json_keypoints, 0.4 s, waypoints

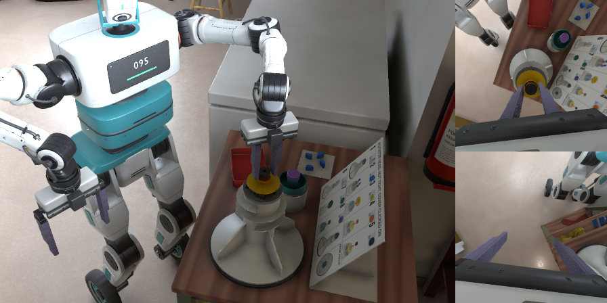R 357 -362 978, 0 0 -100, 0 100 0, 128. L 561 65 1044, 0 0 -100, 43 90 0, 40. Base. Camera 1111 -635 1881, -53 54 -66, 70 71 2
{"right": {"points": [357.0, -362.4, 1098.2, 356.9, -436.4, 978.2, 357.3, -288.4, 978.2]}, "left": {"points": [560.8, 65.3, 1164.0, 573.5, 91.7, 1043.9, 547.5, 37.9, 1044.1]}, "base": [0.0, 0.0, 0.000]}

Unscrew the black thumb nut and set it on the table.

{"right": {"points": [357.0, -362.4, 1098.3, 356.9, -436.4, 978.3, 357.3, -288.4, 978.3]}, "left": {"points": [560.8, 65.3, 1164.0, 564.8, 73.8, 1044.0, 556.2, 55.8, 1044.1]}}
